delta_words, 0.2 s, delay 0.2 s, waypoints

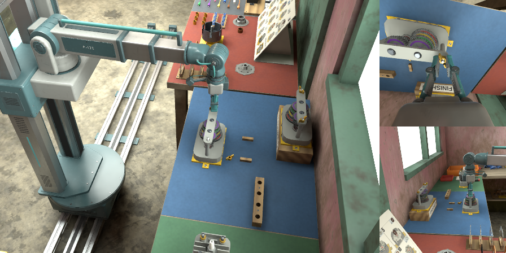R 91 999 1086, 0 100 1, -2 -1 100, 14. Camera 1134, 0 72 70, 100 0 0

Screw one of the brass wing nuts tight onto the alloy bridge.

R up 1 near 2 cw 6 open 27
